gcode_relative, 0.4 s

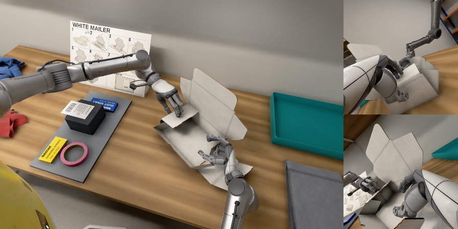R 636 -24 67, -18 94 -29, 96 23 15, 49, tips 13 18 134, 25 83 135, 8 83 136, -11 43 72. L 642 174 84, 4 -57 -82, -5 82 -57, 50, tips 13 -19 134, 25 -88 135, 7 -81 134, -11 -43 71. Base. Camera 233 -255 754, 45 48 -76, 75 -66 3

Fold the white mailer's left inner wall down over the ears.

T1 G91 G1 X-0.3 Y0.0 Z0.3 A0.0 B0.0 C0.0 S48.3
T1 M100 (middle) -1.5 1.1 -0.5
T2 G91 G1 X0.2 Y-7.0 Z-5.6 A11.5 B0.7 C-0.5 S40.6
T2 M100 (thumb) 0.6 -2.3 0.0
T2 M100 (index) 0.0 7.1 0.3
T2 M100 (middle) 0.1 3.5 0.2
